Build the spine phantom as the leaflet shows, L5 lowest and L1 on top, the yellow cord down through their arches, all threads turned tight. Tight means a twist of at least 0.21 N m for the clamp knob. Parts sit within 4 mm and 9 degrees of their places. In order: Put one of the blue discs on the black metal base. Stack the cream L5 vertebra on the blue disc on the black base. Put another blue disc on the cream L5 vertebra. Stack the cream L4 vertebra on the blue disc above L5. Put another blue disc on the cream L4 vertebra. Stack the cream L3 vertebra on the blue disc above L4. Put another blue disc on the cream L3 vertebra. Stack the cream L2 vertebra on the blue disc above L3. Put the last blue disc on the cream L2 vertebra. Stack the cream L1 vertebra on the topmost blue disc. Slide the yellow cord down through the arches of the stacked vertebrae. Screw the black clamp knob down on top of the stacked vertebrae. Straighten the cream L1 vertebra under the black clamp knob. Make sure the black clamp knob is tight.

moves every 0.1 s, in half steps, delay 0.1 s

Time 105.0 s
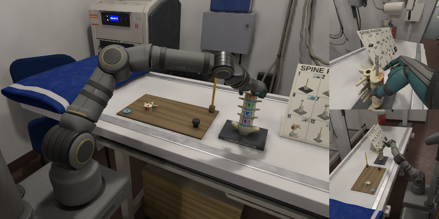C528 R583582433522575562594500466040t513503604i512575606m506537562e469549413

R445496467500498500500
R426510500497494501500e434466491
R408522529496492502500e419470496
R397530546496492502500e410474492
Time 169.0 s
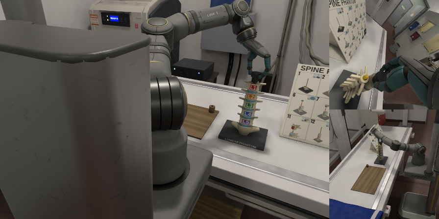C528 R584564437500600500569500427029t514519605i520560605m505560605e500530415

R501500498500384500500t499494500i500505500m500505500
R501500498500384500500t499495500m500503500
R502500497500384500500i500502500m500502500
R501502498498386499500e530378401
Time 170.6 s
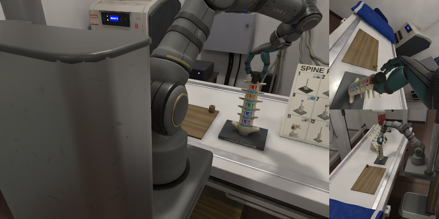C528 R584563437501600500440501580039t513514605i520565605m505565605e529503388

R501500498501428503500
R498496499500466500500
R498496499500492500500
hold
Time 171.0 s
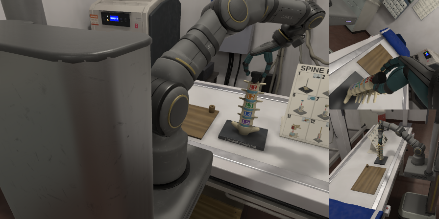C528 R584563436500600500412500548039t513514605i520565605m505565605e539515392

hold
hold
R500498500500504500500t500504500i500497500m500498500
R500498500500508500500t500509500i500491500m500492500
R501498498500512500500t500513500i500488500m500488500
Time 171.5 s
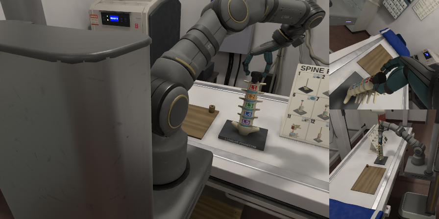C528 R584563437500600500413500548038t513514605i520564605m505564605e539515392

R501500498500518500500t500504500i500496500m500496500
R500500500500552500500t500504498i499501499m500502499
R502500501500592500500t502511497i499499499m500499498
R500498500500618500500t502515495i499495498m500495497
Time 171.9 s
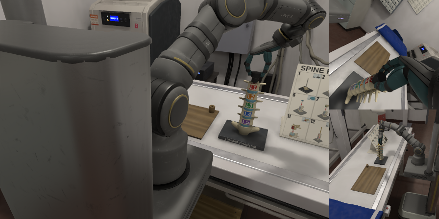C528 R584563436500600500421500562027t512519605i520558606m505559605e536511390

R498498499500626500500t503514496m500495498e406424461
R497498501500628500500t503515496i499491498m500493498
R497498501500628500500
R498498499501628498500
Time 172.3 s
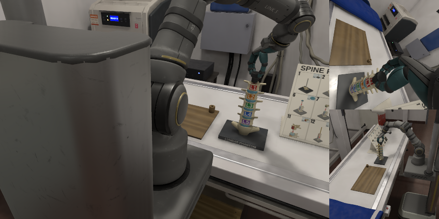C528 R584563436500600500489500599025t512521604i520558605m506559604e520497384

R498500499498628499500i499492498e419476479
R500502500500626500500
R500502500498626499500e391542582
R500498500499626497500
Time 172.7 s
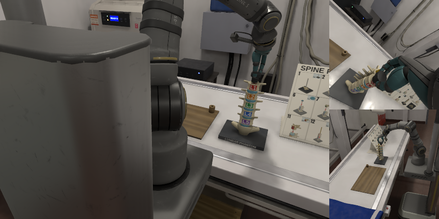C528 R584564436499600499567501575024t512522604i521559605m506559604e504491379

R499496502498628496500
R501496503499628497500
R501498503499628497500
R502498501499626497500
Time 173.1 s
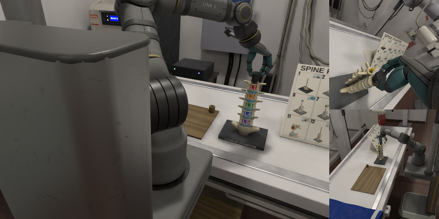C528 R584563436499600500600501501024t513522604i521559605m506559604e487511402

R502498501498626499500e572592558
R503498499500628500500
R501500498500620500500
R500498496500582500500
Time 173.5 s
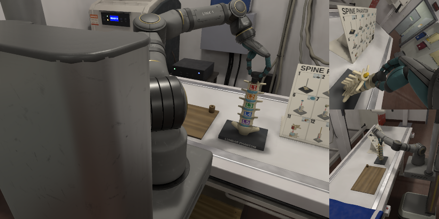C528 R584563437500600500568500427024t512522604i521559605m506559604e497529414

hold
hold
hold
R501498498500500500500
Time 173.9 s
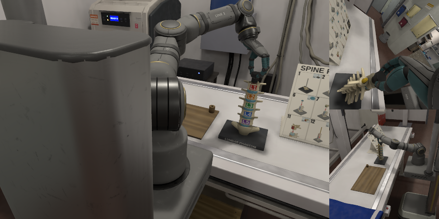C528 R584563437501600500537499407024t513521604i521558605m506558604e509532415

hold
hold
hold
R501498498502494501500t502513497i499493499m499495499
R501498498502484501500t501505499i499497499m500498499
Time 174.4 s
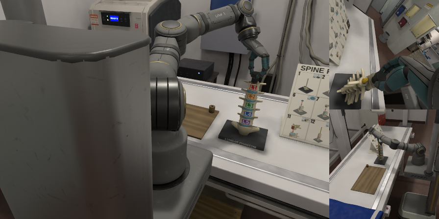C528 R584563437501600499537499407024t513521604i521558605m506558604e509532415

R501498498502450501500t500499500i500501500m500501500
R501498498502414501500i500501500
R500498500500392500500t499499500i500502500m500502500e396458481
R500498500500386500500t499498500i500502500m500502500
